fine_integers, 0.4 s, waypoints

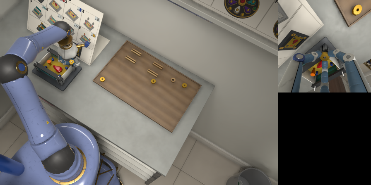R 463 292 937, 0 -1 -100, -94 -35 0, 20, tips 0 -18 145, 17 9 146, -15 9 146. Base. Camera 39 -266 2079, 38 15 -91, 53 -85 7
46300,29244,93695,25741,-17904,10,2034,0,-1808,14536,1655,868,14564,-1519,918,14551,0,0,0

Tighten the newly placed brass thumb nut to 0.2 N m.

46339,29156,94020,26702,-16429,23,2557,0,-2134,14559,1905,1039,14594,-1796,1037,14600,-3,-11,-2
